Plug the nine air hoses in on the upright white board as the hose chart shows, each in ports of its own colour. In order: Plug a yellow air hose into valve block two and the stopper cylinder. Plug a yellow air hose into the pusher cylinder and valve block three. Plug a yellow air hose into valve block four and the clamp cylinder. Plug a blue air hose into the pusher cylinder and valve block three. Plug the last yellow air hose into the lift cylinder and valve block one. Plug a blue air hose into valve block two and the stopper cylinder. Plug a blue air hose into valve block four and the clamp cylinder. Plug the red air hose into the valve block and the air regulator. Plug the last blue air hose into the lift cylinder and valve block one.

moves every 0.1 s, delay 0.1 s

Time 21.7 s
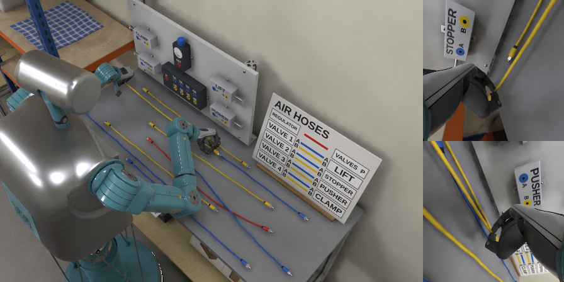C550 R500825509537588472570493571000t518537606i519554608m506545563e473797434 L397826612471588537430507429000t517463606i519446608m506455563e340802533

hold
R498495497500499500500 L498495498500501500500
R496488495500497500500 L496488495500503501500
R492479495501494500500 L494479492500506501500
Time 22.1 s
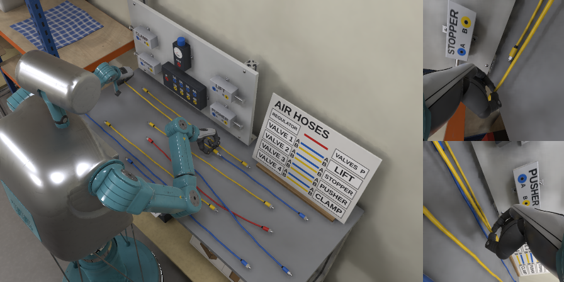C550 R500824508538588472569493572000t518537606i519554608m506545563e474797434 L396824612471588538429507430000t517463606i519446608m506455563e339801533

R488471496501491501500 L494471491500509500500
R484464501501488501500 L496464490499512500500t501494497i501506497
R482460507501485500500t500505498i501494497 L499459489499515500500t501493497i501507496
R480460515501484500500t500506497i501493496 L505459490499516500500t501492496i501508495e493486515
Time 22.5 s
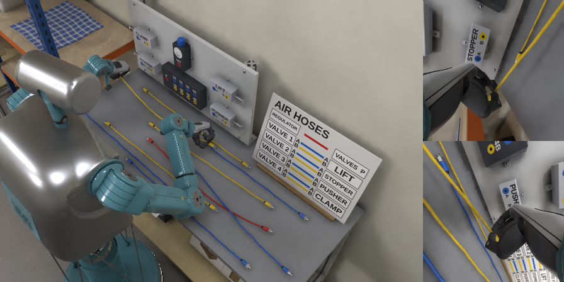C550 R494811508541589480558492581000t518537606i519554608m506545563e476796432 L394811608477588541420506441000t517463606i519446608m506455563e333798536

R480462521501483501500i501494496 L509462491499517501500t501491495i501509494e499486516
R480468524501483501500t500505498i501495497 L511467492499518501500t502492496i502508495
R479474525501482501500e505485519 L511472493499518500500t501493497i501507496
R479480525501482501500e510482515 L511480493499517500500t502492496i502508495
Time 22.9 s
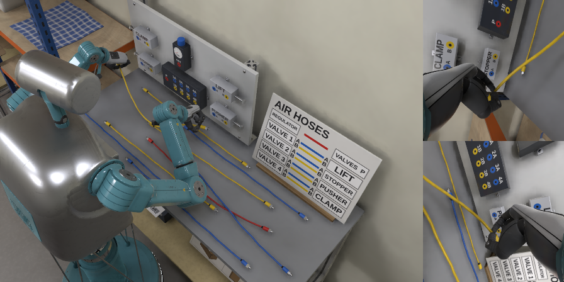C550 R486796517544589492536491593000t518537606i519554608m506545563e478791439 L398796604487588546407505463000t517463606i519447608m507455563e331792542

R479485525501482501500e514478511 L511486493499517500500t501491496i501509495
R480491524502482501500t500506497i501493496e513480508 L511491492499518500500t501494497i501506496m500500499
R480496524502483501500t501507496e506488507 L511495492499518500500t501496498i500505497
R480499524502483501500t501508496i502492495 L511499492499518500500
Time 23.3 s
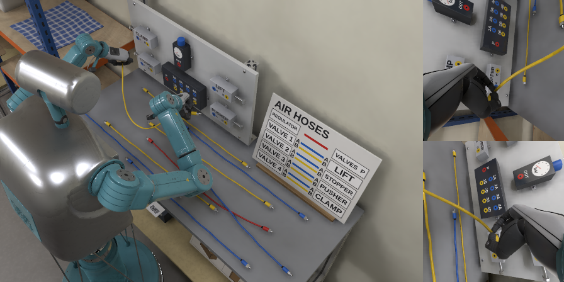C550 R477790528544590505510490599000t518537606i519554608m506545563e483783444 L403790601499588547401505488000t517463606i519446608m507455563e331788547

R479499525502482501500t501509495i502491494 L511499493500518500500
R479500524502482501500t501510495i502490494 L511500493500518500500t501495498
R479500524502482501500 L511500492499517500500
R479501525501482501500 L511501492499517500500
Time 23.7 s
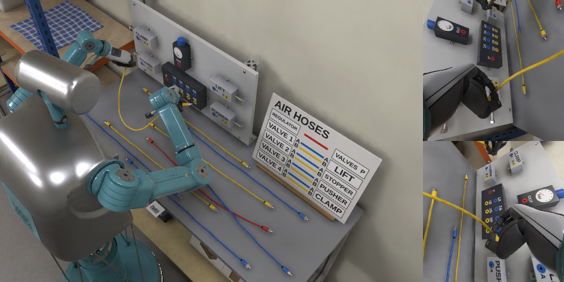C550 R468790539540590518485487598000t519538606i520554608m506545563e482781448 L409790598510589545401504515000t517463606i519447608m507455562e331786549

R480503525501482501500i501490494 L511502493499518501500
R480507524502482501500 L511505493499518501500i501506497
R481512523502482501500 L511509493499517500500t501494497i501507496
R484517522502484501500t501510494 L511513495499516500500t501492496
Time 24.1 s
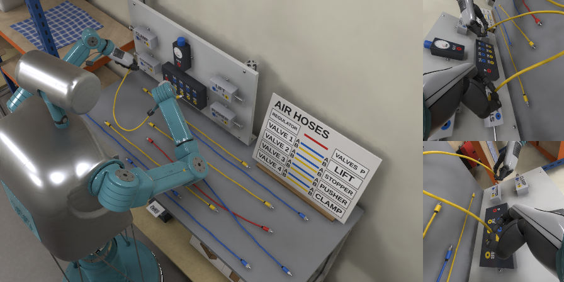C550 R459792550533590529460486590000t518538606i519554608m506545563e479779453 L414792594521589540408503540000t517463606i519447608m507455562e334784551

R489520520502486500500 L511516498499514500500i502508495
R495521517501488500500 L511518502500512500500
R501521515501490501500 L510519505500510500500
R504518512501492501500 L508517507500508500500t501491495i500509494
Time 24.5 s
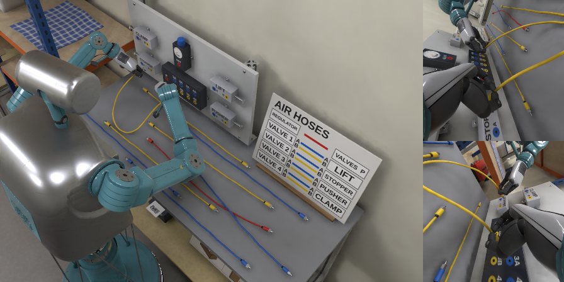C550 R455801559526589536443484580000t518538606i519554608m506545563e476778456 L419799594528590535418504557000t518463606i521447608m507455562e338784552

R505515509501493500500 L507515507500506500500t501492496i500508495
R504510506501495500500t501509495i502491495 L505511505500504500500t500495498i498505497
R503507504t500506497i501494497m500501500 L503507503500503501500t499496498i496502498m500500501
R501503502500499500500t500505497i501495497 L502503501m500501502
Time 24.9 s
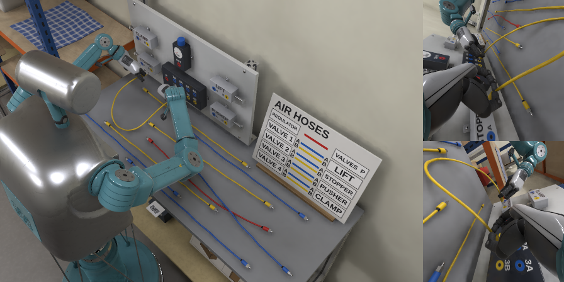C550 R456806562523589540436483575000t519538606i520554608m506545563e475778457 L422805596531590532423504564000t518463606i522447608m507455562e343784552

R501501500t499505498 L501501500500500500500i499504497m500501503
Li500505497m500500501
Ri500495497 Lt501495498
Lm500499499
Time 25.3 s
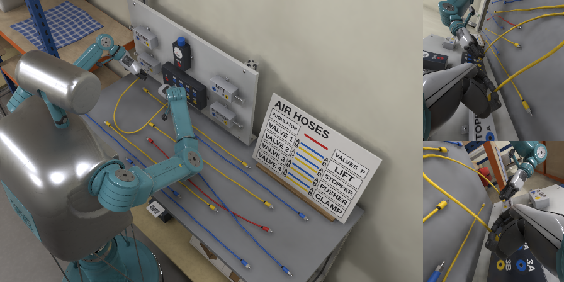C550 R457807563523589540435483575000t519537607i520554608m506545563e475778458 L422805596531590532424504564000t517463606i519447608m507456564e344784552

R500501501 L500500501m500500499
R500502503 L501501502
R500502506t500505497 L503502503m500500499
R501502507 L504503504
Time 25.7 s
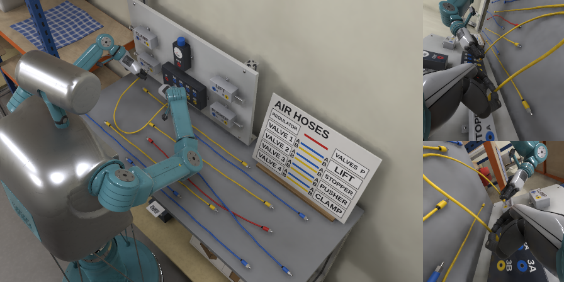C550 R457807563523589540436483575000t518537607i519554609m506545563e475778458 L422805597531590532424504564000t517463606i519446608m507455563e344784553

R502501507 L505502505
R504500505e501493504 L504500505
R505499503e505491503 L504499504
R506499501e506492501 L504498503
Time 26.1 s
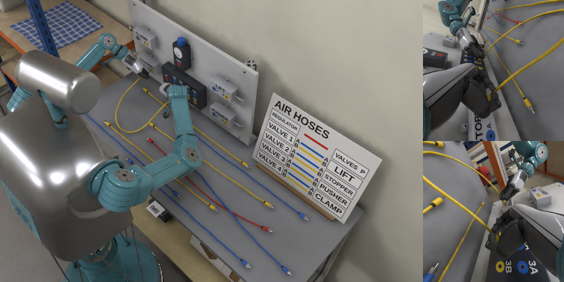C550 R458808566523589540435483575000t518537607i519554608m506545563e474776460 L424806599531590531424504564000t517463606i519446608m507455563e346783553

R507498501e505494500 L505497504i501506497
R509498501t500506497i501494497 L505497505t501493497i501507496
R511498503t500507496i501493496 L506498506i501508496
R512499505t500508496i502492495 L508498507t501491496i502509495
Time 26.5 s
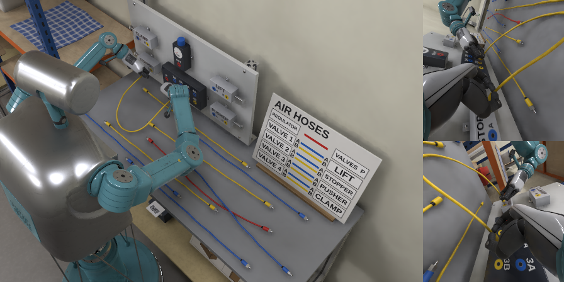C550 R459807566522589540435483574000t518537606i519554608m506545563e475773460 L425805599531590531424504564000t518463606i519446608m507455563e348782554

R514500506t500510495i502491494 L509499509t501490495i502510494
R516501507i502490494 L510500510t500489495i502511494
R516501508t499511495i501489494 L509500510
L509499510
